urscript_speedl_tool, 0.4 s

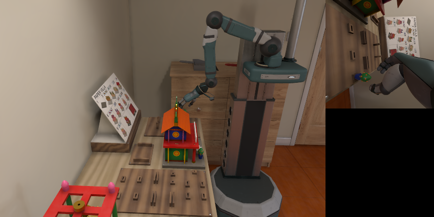R 147 642 1436, -24 84 48, -91 -3 -42, 46, tips 15 16 124, 21 77 125, 4 78 125. Base. Camera 745, 0 42 91, 100 1 0

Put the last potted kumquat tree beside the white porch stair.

speedl(in_tool([-0.001, -0.002, 0.003, 0.00, 0.00, 0.00]), a=5)
rq_move(131)
set_thumb([0.000, 0.000, 0.000])
set_index([0.000, 0.000, 0.000])
set_middle([0.000, 0.000, 0.000])
set_base([0.000, 0.000, 0.000])
